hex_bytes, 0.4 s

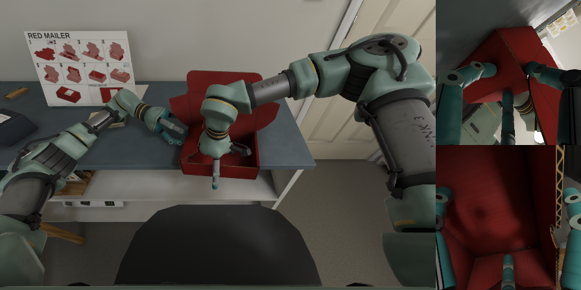R -18 453 318, -11 99 5, -79 -6 -61, 142, tips 0 -85 145, 71 41 147, -70 40 147. L -107 408 407, 89 30 -34, 38 -10 92, 47, tips 0 35 146, 24 -13 145, -27 -17 145. Base. Head 0 49. Camera 1271, 0 75 66, 100 0 0

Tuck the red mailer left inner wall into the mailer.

7DE82E8047E17C180E0008008158158008008007F6812806800800800800800800AC88008008008347DC80A7EF7FC813800800800800800
